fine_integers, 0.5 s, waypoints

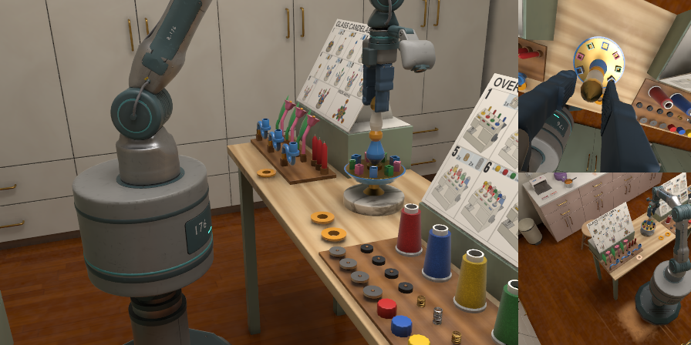R 589 127 1015, -1 0 -100, 60 -80 -1, 41. Base. Camera 738 -1107 1330, -32 88 -36, 94 33 -5
58890,12730,101528,-29754,-9988,192,4055,0,0,0

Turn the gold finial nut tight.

59650,14490,101441,-20512,-23670,217,4055,0,1,0
